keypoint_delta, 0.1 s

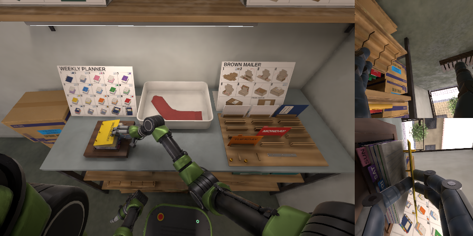R -320 631 379, -99 11 1, -11 -99 -2, 0, tips 0 -8 144, 12 5 146, -12 5 146. L -350 1062 88, -48 87 14, -52 -16 -84, 126, tips 0 75 145, 12 -74 147, -12 -74 147. Base. Head 6 53. Camera 1522, 0 80 61, 100 0 0

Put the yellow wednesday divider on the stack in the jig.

R499497500501509500500509500t500519490i500482491m500481490 L500500500 B500500500 E500500
